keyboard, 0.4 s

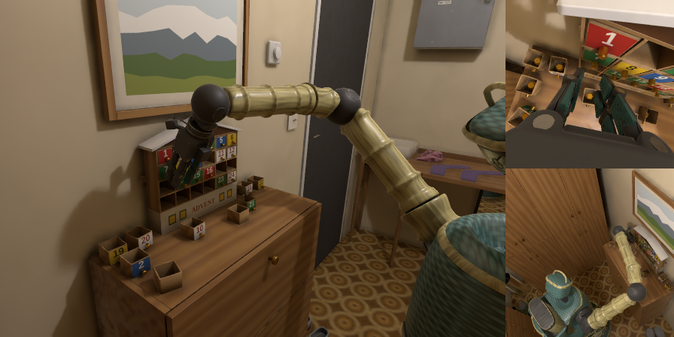R -185 282 765, -41 87 29, 59 0 81, 29. Camera 468, 1 32 95, 100 -3 0

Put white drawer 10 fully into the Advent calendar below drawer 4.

> d54 f61 s16 q3 z33
